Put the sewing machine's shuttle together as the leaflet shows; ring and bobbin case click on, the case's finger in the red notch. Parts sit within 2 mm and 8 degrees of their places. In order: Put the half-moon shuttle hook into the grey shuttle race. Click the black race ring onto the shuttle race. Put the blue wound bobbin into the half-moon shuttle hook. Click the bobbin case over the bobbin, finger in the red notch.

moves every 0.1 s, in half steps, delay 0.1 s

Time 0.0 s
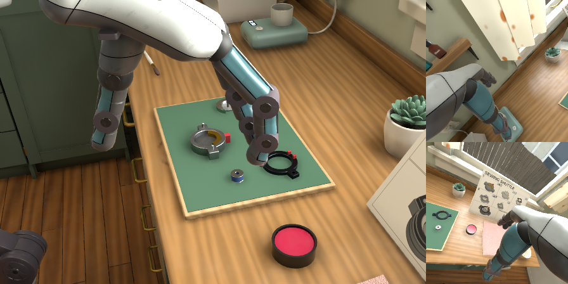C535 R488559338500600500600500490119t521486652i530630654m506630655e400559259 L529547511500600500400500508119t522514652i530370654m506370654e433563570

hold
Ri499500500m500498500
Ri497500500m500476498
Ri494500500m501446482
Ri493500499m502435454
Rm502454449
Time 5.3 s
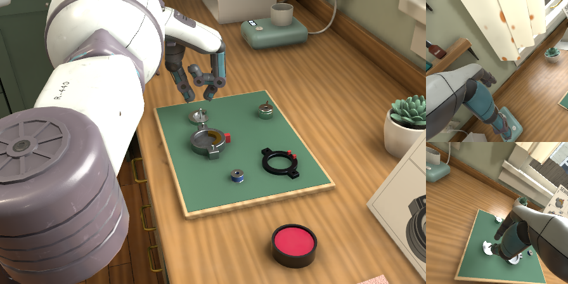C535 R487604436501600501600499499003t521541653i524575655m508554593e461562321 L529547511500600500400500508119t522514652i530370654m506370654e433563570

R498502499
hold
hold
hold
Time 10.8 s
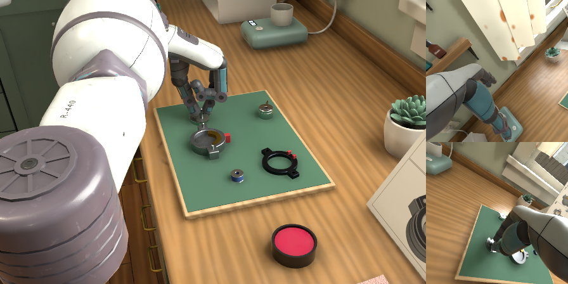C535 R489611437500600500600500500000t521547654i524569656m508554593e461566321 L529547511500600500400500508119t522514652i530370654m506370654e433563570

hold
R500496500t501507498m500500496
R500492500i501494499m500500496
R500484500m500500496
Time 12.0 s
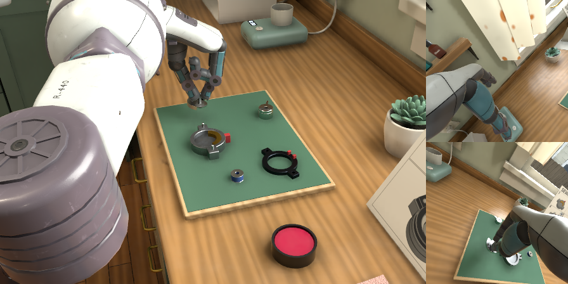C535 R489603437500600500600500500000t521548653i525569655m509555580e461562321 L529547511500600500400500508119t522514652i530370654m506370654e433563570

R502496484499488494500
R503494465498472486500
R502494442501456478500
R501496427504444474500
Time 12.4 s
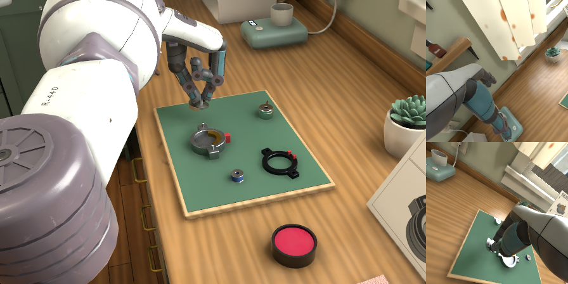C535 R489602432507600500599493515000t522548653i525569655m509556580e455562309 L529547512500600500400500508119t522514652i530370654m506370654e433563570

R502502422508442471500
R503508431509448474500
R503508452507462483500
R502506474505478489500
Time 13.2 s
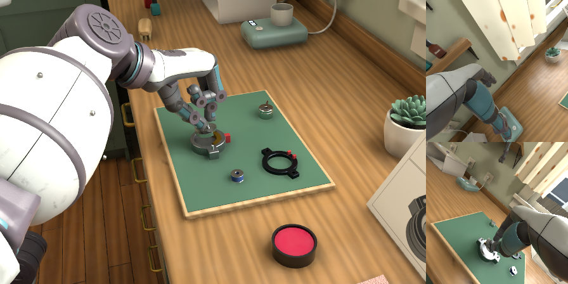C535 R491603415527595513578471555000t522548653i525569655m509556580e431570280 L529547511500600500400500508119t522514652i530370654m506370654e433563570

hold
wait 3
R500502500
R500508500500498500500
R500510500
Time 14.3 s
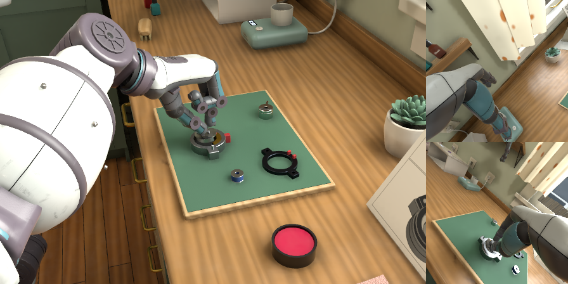C535 R491606415526596514577471556000t522548653i525569655m509556580e431572280 L529547511500600500400500508119t522514652i530370654m506370654e433563570

R500506500
R498504499
R496504499499498504500
R497502500500498507500
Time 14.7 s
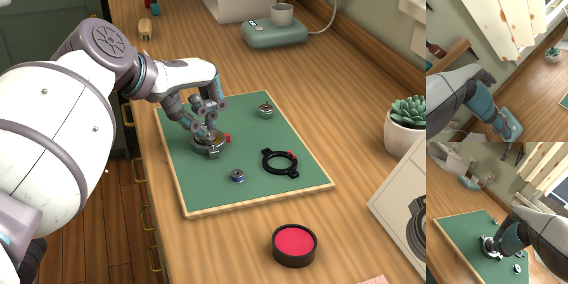C535 R491607415526596513577471556000t522547653i525569655m509556580e431572280 L529547511500600500400500508119t522514652i530370654m506370654e433563570

R504502501497500510500e510480507
R506504502495500516500
R508504503494500518500
R508504503495500516500
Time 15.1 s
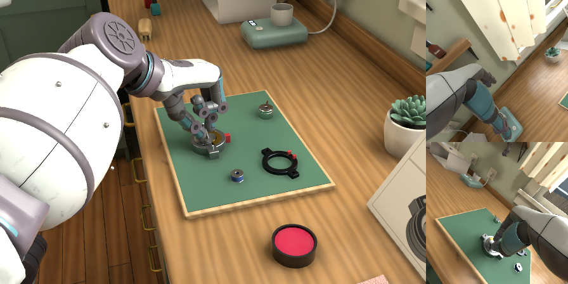C535 R491608415516598511579480557000t522547653i525569655m509556580e433568282 L529547511500600500400500508119t522514652i530370654m506370654e433563570

R506504502497500515500
R504504501496500512500
hold
R500504500
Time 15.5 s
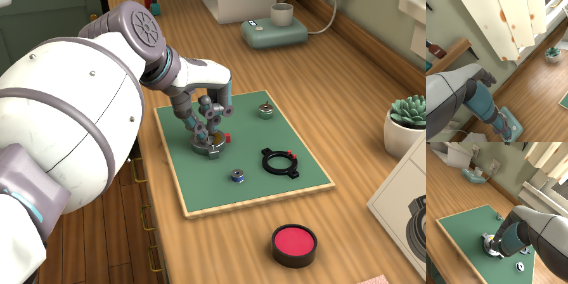C535 R492609415507599509581490558000t522547653i525569655m509556580e436566284 L529547511500600500400500508119t522514652i530370654m506370654e433563570

hold
R500500500
hold
hold
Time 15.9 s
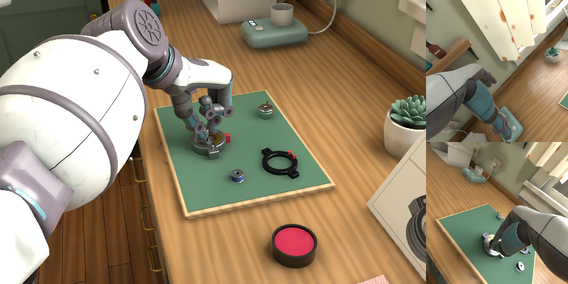C535 R492609415507599508581490558000t522548653i525569655m509556580e436566284 L529547511500600500400500508119t522514652i530370654m506370654e433563570

hold
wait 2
Rt500505499
Rt500502499i500497499
Rt500499500i500501500
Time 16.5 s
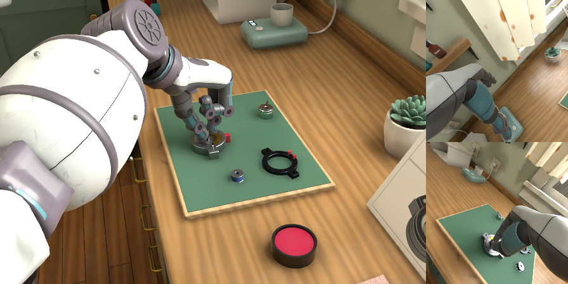C535 R492609415507599508581490558000t522547653i524569655m509556580e436566284 L529547511500600500400500508119t522514652i530370654m506370654e433563570

hold
Rt500499500i500501500
Ri500501500
Rt501498500i500502500
Rt500493500i499505500m500499502
Rt500492500m500498505
Rt499492500m500500504
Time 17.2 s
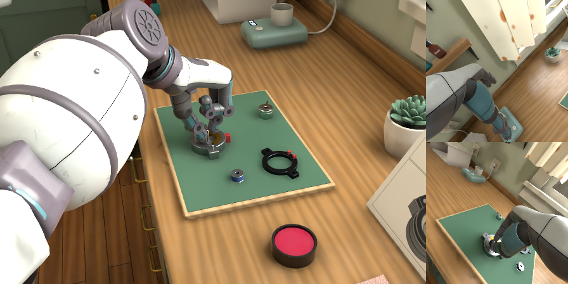C535 R492609415507599508581490558001t522543653i524574655m509555581e436566284 L529547511500600500400500508119t522514652i530370654m506370654e433563570

Rm500497505
Rt499496501m500498505
Rm500498505
R500498500m500500503
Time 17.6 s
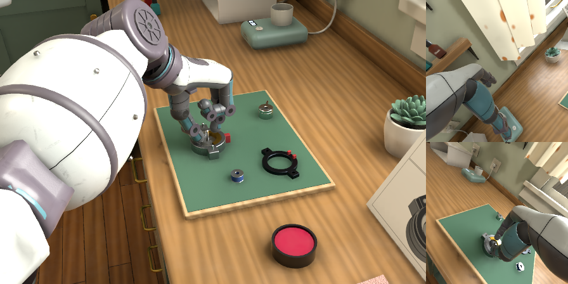C535 R492609415507599508581490558005t522538653i524576655m509552588e436566284 L529547511500600500400500508119t522514652i530370654m506370654e433563570

R500496500m500501502
R500490500t500499500m500501502
R500482500t500502500m500501502
R500478500t500503500m500501502
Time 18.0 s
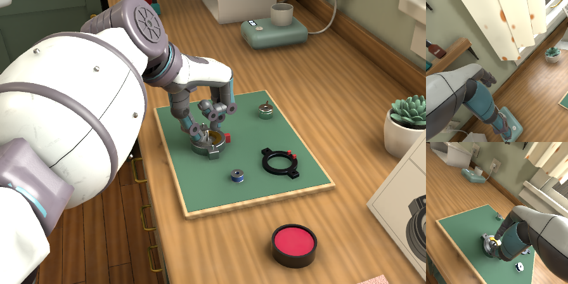C535 R492607415507599508581490558007t521537653i524576655m509553591e436565284 L529547511500600500400500508119t522514652i530370654m506370654e433563570

R500478500t500503500m500501501
R500482500500500503500
R501488498
R500492500500500500500
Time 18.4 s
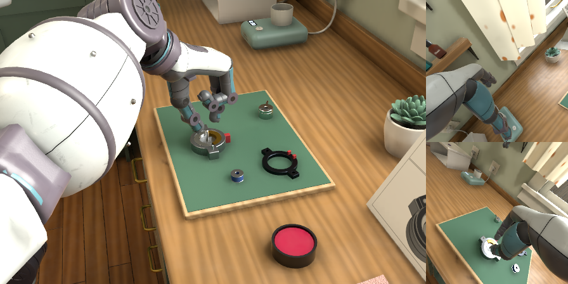C535 R492603415506599509581490558004t521540653i524576655m509554593e436563284 L529547511500600500400500508119t522514652i530370654m506370654e433563570

R500496500
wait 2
Ri500501500
Rt500492502i499511502
Rt500474503i498529502
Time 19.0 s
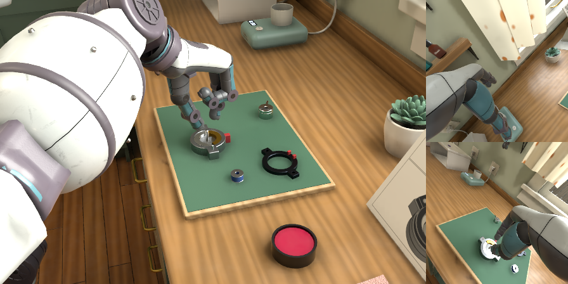C535 R492602415506599509581490558005t521540654i524577655m509554593e436563284 L529547511500600500400500508119t522514652i530370654m506370654e433563570

Rt500458501i498543499
Rt500458497i499539496
Rt500472495i500524495
hold
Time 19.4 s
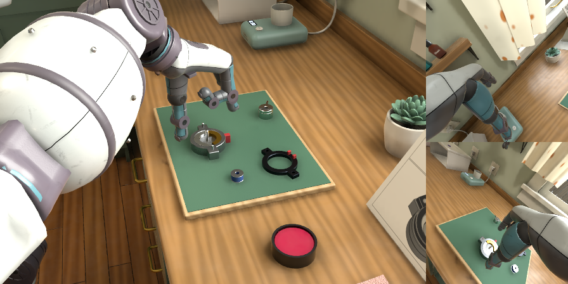C535 R492602415506599509581490558074t521495654i521624654m509554593e436563284 L529547511500600500400500508119t522514652i530370654m506370654e433563570

hold
hold
hold
R523500489499516502500t500507501i500491502
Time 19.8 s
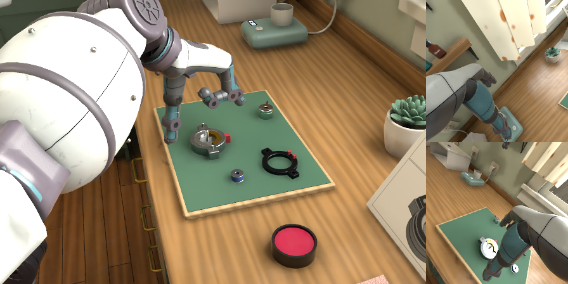C535 R492602415506599509581490558085t521487652i521630653m509554593e436563284 L529547511500600500400500508119t522514652i530370654m506370654e433563570

R548500478496536505500t500511501i500487502
R578504465494560508500t500512501i500486501
R602510455493576510500t500511500i500489500e543482549
R605520455493578510500t500510500i500490500e546484553
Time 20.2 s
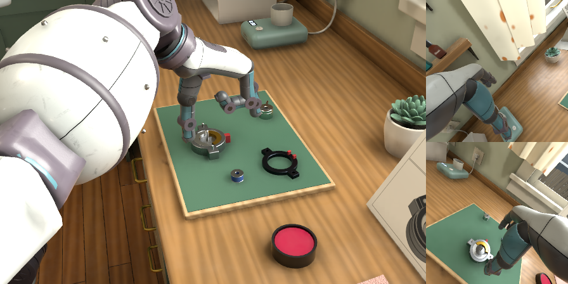C535 R504603409503600505596496528065t521499653i522614655m509554593e442561290 L528547511500600500400500508119t522514652i530370654m506370654e433563570

R591526460492568507500t500511500i500490498
R560520472495546504500t500509498i500490492
R532514484496526502500t501510491i500494494
R513506492497512500500t501508490i501496492
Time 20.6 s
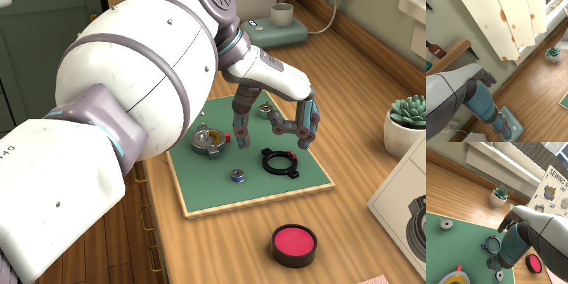C535 R521608401498600501599502486044t521512652i522600649m509554593e448560298 L529547511500600500400500508119t522514652i530370654m506370654e433563570

Rt500502495i501497494
Rt500501497i501498495
Rt500502497i500500501
Rt501502496i500500499
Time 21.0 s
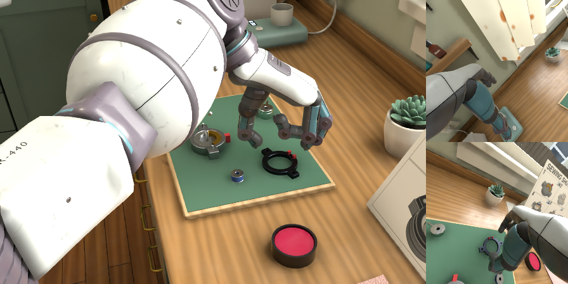C535 R522608401498600501598502483037t522518644i523596642m509554593e449560299 L529547511500600500400500508119t522514652i530370654m506370654e433563570

Rt500501500i500498499
Rt500503501i501495498m500500497
Rt500500499i500501500m500501500
Ri500502500
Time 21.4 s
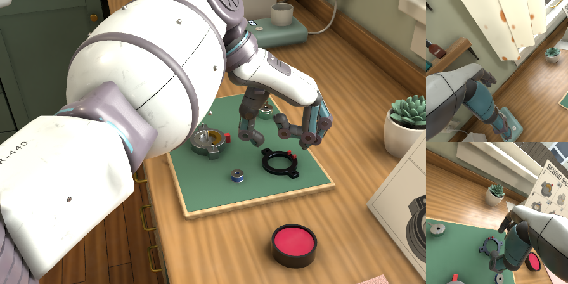C535 R522608401498600500598502483032t523521642i523594642m509554591e449560299 L529547511500600500400500508119t522514652i530370654m506370654e433563570

Rm500500502
hold
R500502500
R498510499500506500500
R498520499500510497500
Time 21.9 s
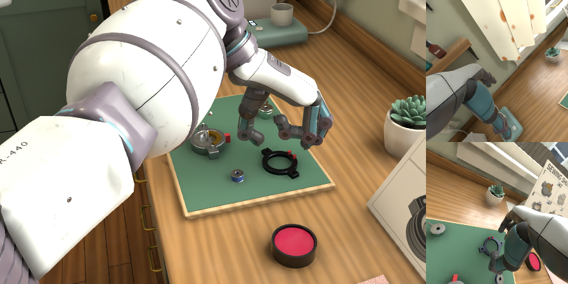C535 R522609400498600501598502481035t523520640i523596642m509554593e449561299 L529547511500600500400500508119t522514652i530370654m506370654e433563570

R498526499500510497500
R499528502500506500500
R499526502
R500522500
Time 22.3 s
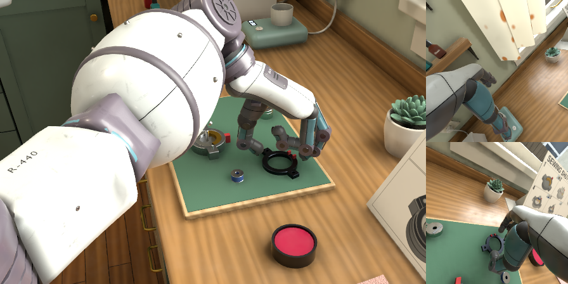C535 R521615400499600501597501476035t523520640i523596642m509554593e449564300 L529547511500600500400500508119t522514652i530370654m506370654e433563570

R500514500
R500508500
R500506500
hold
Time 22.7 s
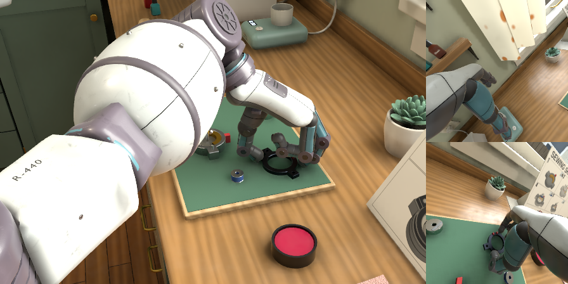C535 R521617400499600501597501476035t523520640i523596641m509554593e449565300 L529547511500600500400500508119t522514652i530370654m506370654e433563570

hold
Rt501502496i500498497
Rt501505493i501495494
Rt501508494
Rt501504497i501496497
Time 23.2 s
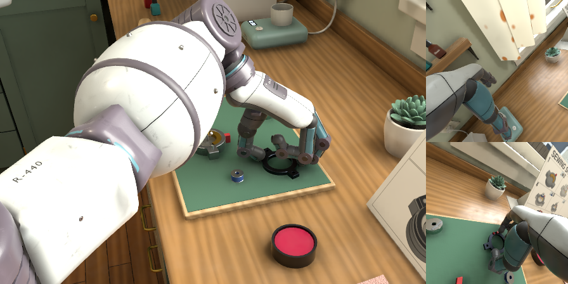C535 R521617400499600500597501476029t524524634i524593636m509554593e449565300 L529547511500600500400500508119t522514652i530370654m506370654e433563570

Rt500498502i500499500
Rt500500502i501496499m500500498
Rt500504501i501494499m500499496
Rt500507500i501494499
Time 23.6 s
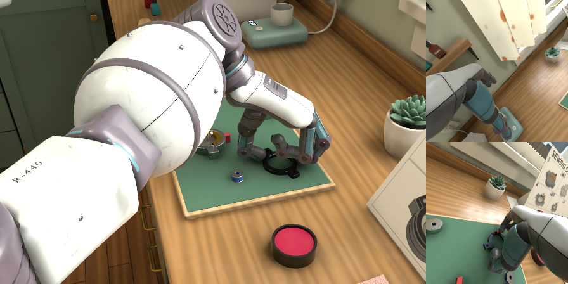C535 R521617400499600501597501476029t524523636i525592636m509554591e449565300 L529547511500600500400500508119t522514652i530370654m506370654e433563570

Rt501507498i501494498m500500496
R500496500m500500496
R500492500m500500496
R500482500t500507498m500500496
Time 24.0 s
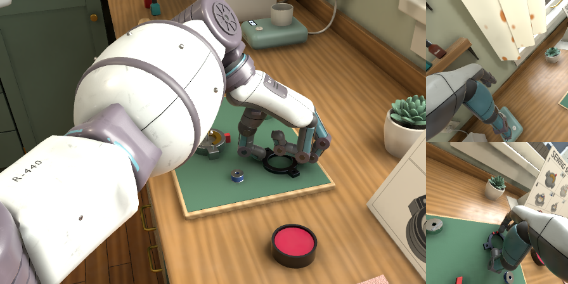C535 R521616400499600501597501476029t525524636i525592636m509554586e449565300 L529547511500600500400500508119t522514652i530370654m506370654e433563570

R500474500m500500496
R500468500
R500468500m500500497
R500474500
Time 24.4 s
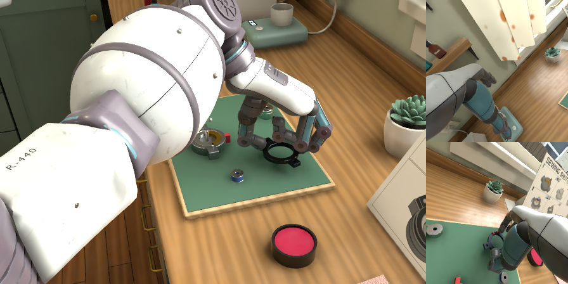C535 R521610400499600501597501476029t524524636i525592636m509554582e449562300 L529547511500600500400500508119t522514652i530370654m506370654e433563570

R500480500m500501498
R500488500
Rm500502498
hold
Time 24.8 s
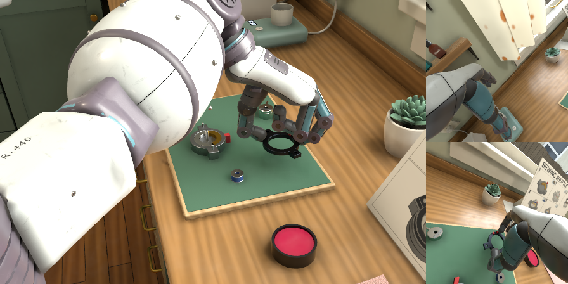C535 R521607400499600501597501476030t524524636i525592636m509556579e449560300 L529547511500600500400500508119t522514652i530370654m506370654e433563570

hold
R479494512500506500500
R452490525500514500500
R422490539500520500500
R402494550501526498500e525484540
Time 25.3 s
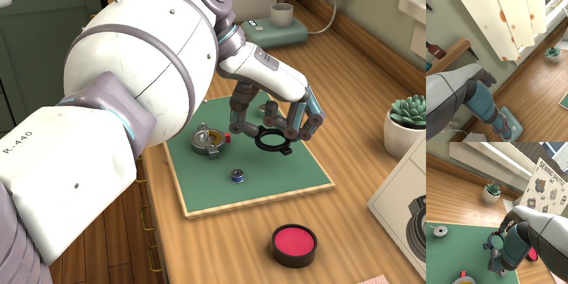C535 R515606404500600501595501469030t524524636i525592636m509556578e451559303 L529547511500600500400500508119t522514652i530370654m506370654e433563570

R401502551500526500500e526452546
R413510545499522502500e522426548
R440510531499516502500e515436538
R467508515500508503500e507462525
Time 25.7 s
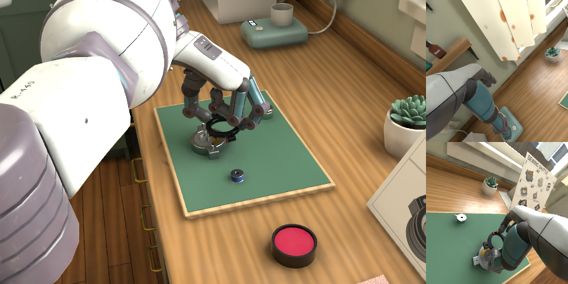C535 R495607414502600502588500453030t524524636i525592636m509556578e456548312 L529547511500600500400500508119t522514652i530370654m506370654e433563570

R486506505500504503500e503484510
Re500490503
hold
hold
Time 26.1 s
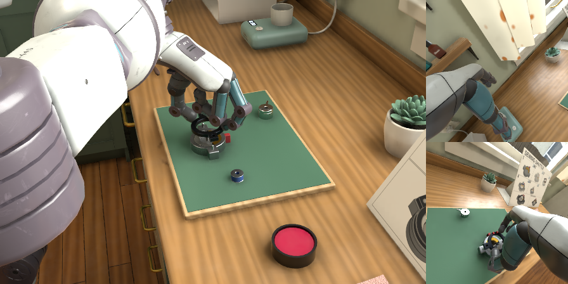C535 R493608415501600503587500451030t524524636i525592636m509556578e456545313 L529547511500600500400500508119t522514652i530370654m506370654e433563570

R497500500
hold
hold
hold
hold
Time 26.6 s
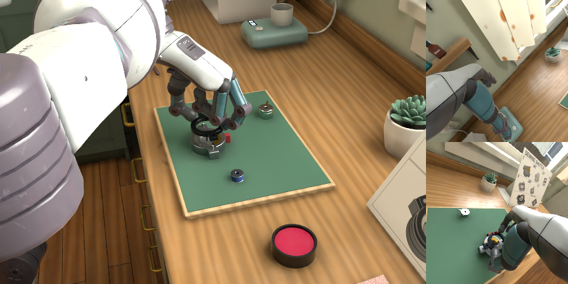C535 R492608416501600502587501451030t524524636i525592636m509556578e456545314 L529547511500600500400500508119t522514652i530370654m506370654e433563570

hold
R500502500
R499506502e501494506
R496510505e501486508
R496510505e500480510
R499506504e500480507
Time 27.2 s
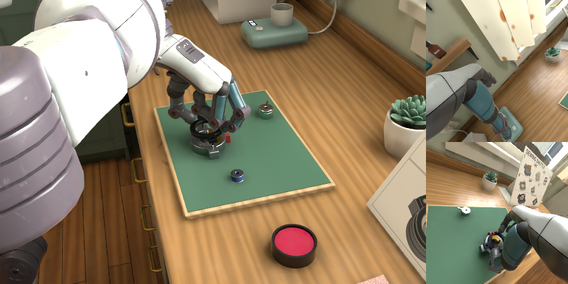C535 R492609416501600502587500451030t524524636i525592636m509556578e456543315 L529547511500600500400500508119t522514652i530370654m506370654e433563570

R500506500e499490502
R501504496
R502504497500502500500
R502504497
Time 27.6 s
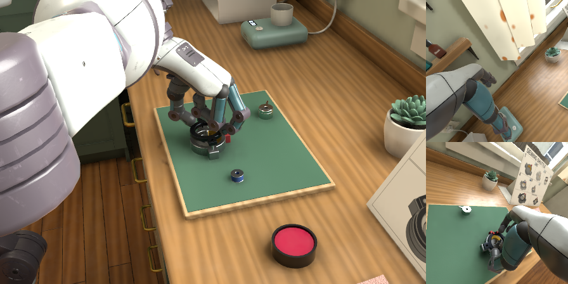C535 R492611416501600502587501450030t524524636i525592636m509556578e456542315 L529547511500600500400500508119t522514652i530370654m506370654e433563570

hold
R501502498
R501504498
R501504498
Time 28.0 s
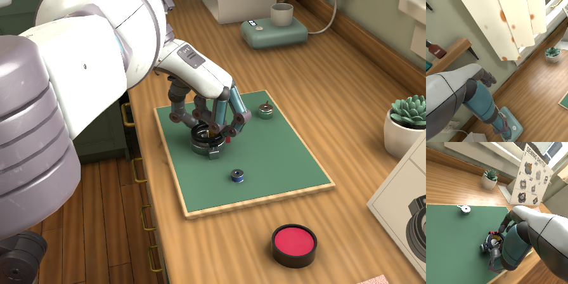C535 R492611416501600502587500450030t524524636i525592636m509556578e456542315 L529547511500600500400500508119t522514652i530370654m506370654e433563570

R500504500
R500504500
R500504500
R500502500
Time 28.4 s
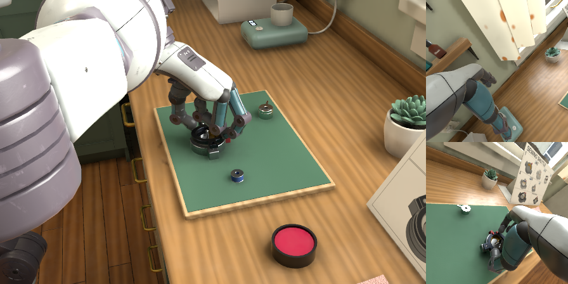C535 R492612416501600502587500450030t524524636i525592636m509556578e456542315 L529547511500600500400500508119t522514652i530370654m506370654e433563570

R500504500
R500504500
R500506500
hold
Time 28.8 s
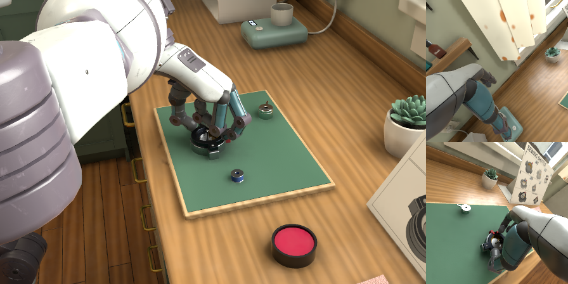C535 R492613416501600502587500450030t524524636i525592636m509556578e456543315 L529547511500600500400500508119t522514652i530370654m506370654e433563570

hold
Rt500508498i501493498
R500508500t500510497i501490497
R500512500t500511497
R500514500
R500518500
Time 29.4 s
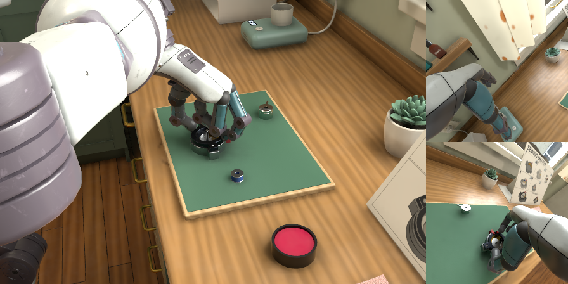C535 R492613416501600502587500450030t524523635i524592635m509556578e456543315 L528547511500600500400500508119t522514652i530370654m506370654e433563570

R500522500
R500524500
R500524500
R500524500
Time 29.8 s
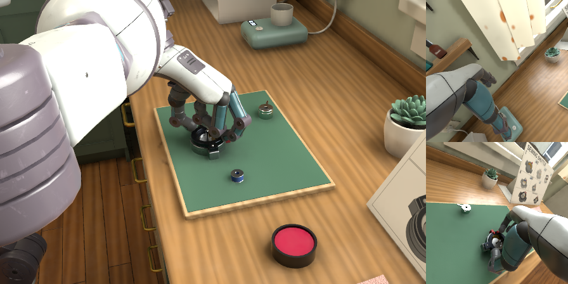C535 R492614416501600502587500450031t524523634i524592635m509556578e456544315 L528547511500600500400500508119t522514652i530370654m506370654e433563570

R500524500
hold
R500520500
R500514500
R500510500
R500506500
R500502500
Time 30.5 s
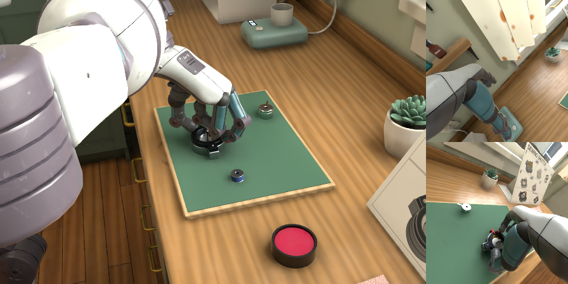C535 R492614416501600502587500450030t524523635i524592635m509556578e456544315 L528547511500600500400500508119t522514652i530370654m506370654e433563570

R500498500
R500496500
hold
hold
hold
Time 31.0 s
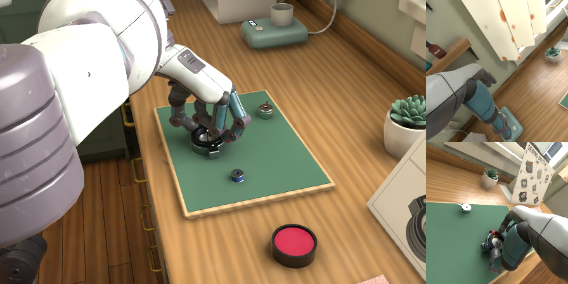C535 R492613416501600502587500450030t524524636i524592636m509556578e456543315 L529547511500600500400500508119t522514652i530370654m506370654e433563570

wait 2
Rt500507499i501494498
Rt500501500i500499500
Rt500499501i500500501
Rt499499502i499501502
Rt499498503i499502503
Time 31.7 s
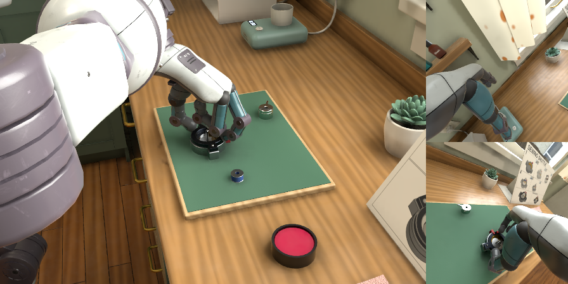C535 R492613416501600502587500450030t524523636i524592636m509556578e456543315 L529547511500600500400500508119t522514652i530370654m506370654e433563570

Rt499498504i499504506m500499505
R500502500i499503504m500498508
Rt499498502m500499507
R500500500t500499501
